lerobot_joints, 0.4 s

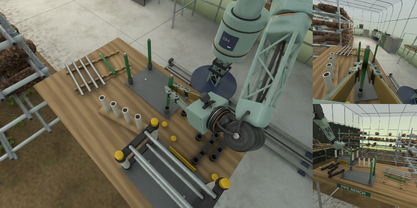R joints -22 65 62 -51 101 -42, 899 77 231, -19 -91 -37, -98 20 0, 18. Torso joints 150. Camera 1248 312 777, -39 -36 -85, -69 72 1
{"j1.pos": -22.4, "j2.pos": 65.3, "j3.pos": 62.4, "j4.pos": -51.5, "j5.pos": 100.7, "j6.pos": -42.0, "grip.pos": 10, "t1.pos": 150.2}

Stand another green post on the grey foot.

{"j1.pos": -22.4, "j2.pos": 66.0, "j3.pos": 62.5, "j4.pos": -51.2, "j5.pos": 100.1, "j6.pos": -41.4, "grip.pos": 0, "t1.pos": 150.2}
